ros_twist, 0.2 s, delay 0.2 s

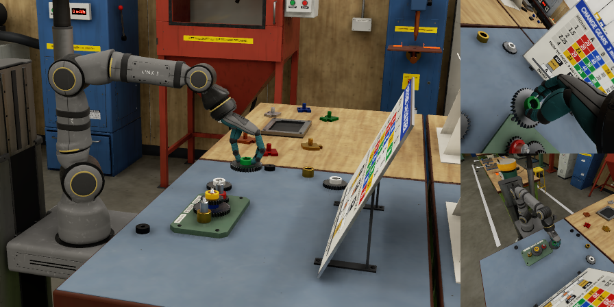R 474 36 109, 0 0 -100, 100 3 0, 23, tips 13 22 104, 20 57 105, 5 58 105. Base. Camera 818 -1370 558, -25 92 -29, 96 27 1

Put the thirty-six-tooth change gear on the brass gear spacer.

twist: {linear: {x: -0.076, y: -0.250, z: 0.025}, angular: {x: 0.01, y: -0.01, z: -0.24}}
gripper: {position: 0.009}
thumb: {thumb_x: 0.000, thumb_y: 0.000, thumb_z: 0.000}
index: {index_x: 0.000, index_y: 0.000, index_z: 0.000}
middle: {middle_x: 0.000, middle_y: 0.000, middle_z: 0.000}
cmd_vel: {linear: {x: 0.000, y: 0.000}, angular: {z: 0.00}}
